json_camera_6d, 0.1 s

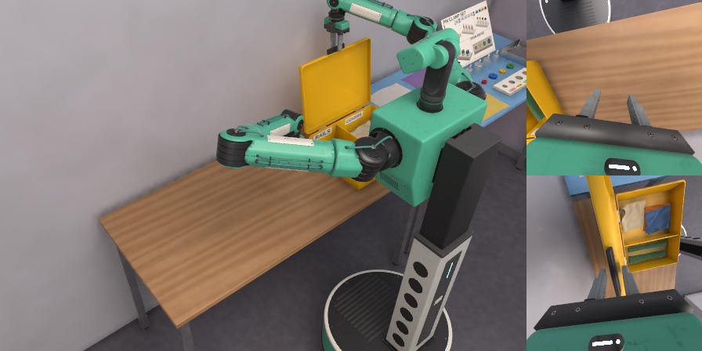R 321 -566 2209, 8 78 62, 60 46 -65, 29. L 100 -38 1919, 1 74 68, -95 21 -21, 51. Base. Camera 1519, -1 -74 -67
{"right": {"position": [0.321, -0.566, 2.209], "rotation": [0.795, -0.428, 0.431, 0.601, 0.460, -0.654], "gripper": 0.029}, "left": {"position": [0.100, -0.038, 1.919], "rotation": [0.302, 0.642, -0.704, -0.953, 0.215, -0.213], "gripper": 0.051}, "base": [0.000, 0.000, 0.000]}

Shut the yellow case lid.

{"right": {"position": [0.321, -0.561, 2.211], "rotation": [0.795, -0.422, 0.436, 0.602, 0.457, -0.655], "gripper": 0.029}, "left": {"position": [0.100, -0.038, 1.919], "rotation": [0.302, 0.643, -0.704, -0.953, 0.215, -0.213], "gripper": 0.051}, "base": [0.000, 0.000, 0.000]}
